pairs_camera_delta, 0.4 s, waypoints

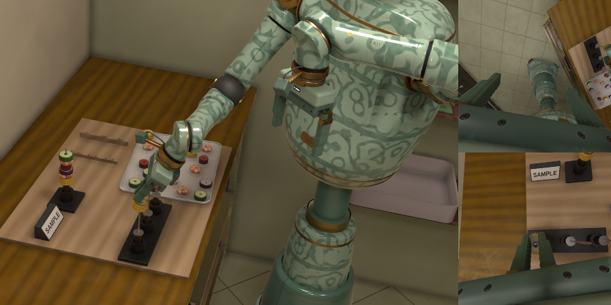R -222 104 1745, -60 67 44, 0 -54 84, 13. L 132 -35 1372, -12 83 54, -58 -50 64, 110. Base. Camera 1254, 12 -83 -54

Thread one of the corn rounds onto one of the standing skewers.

R: position x=-3 y=+25 z=+15 rotation rx=-0.1 ry=-0.1 rz=+0.0 | L: position x=+0 y=+0 z=+0 | base forward=+0 left=+0 turn_left=+0.0
